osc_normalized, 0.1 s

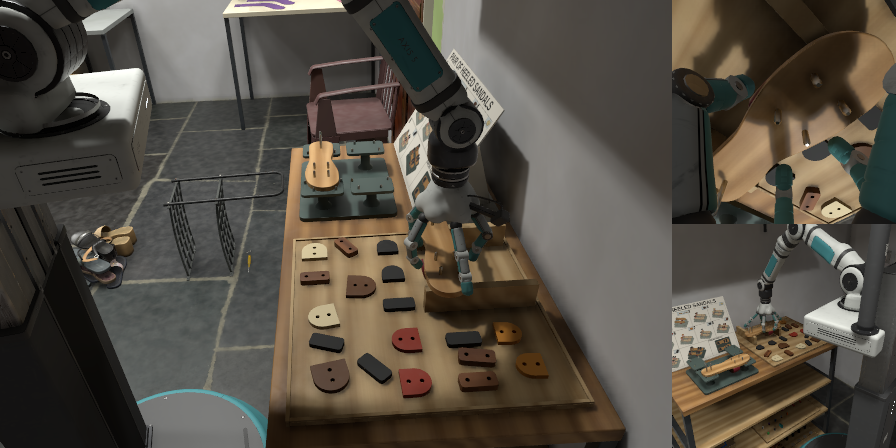R 634 -96 878, 0 0 -100, -92 39 0, 88, tips 0 -52 147, 113 -37 129, 31 42 147, -31 42 147, -113 -36 129. Base. Camera 297 -762 1442, 17 81 -56, 97 -24 -4

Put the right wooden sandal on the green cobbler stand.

[-0.001, -0.001, -0.012, 0.000, 0.000, 0.000, 0.01, 0.000, 0.006, 0.000, 0.000, 0.000, 0.000, 0.000, 0.000, 0.000, 0.000, 0.000, 0.000, 0.000, 0.000, 0.000, 0.000, 0.000, 0.000]
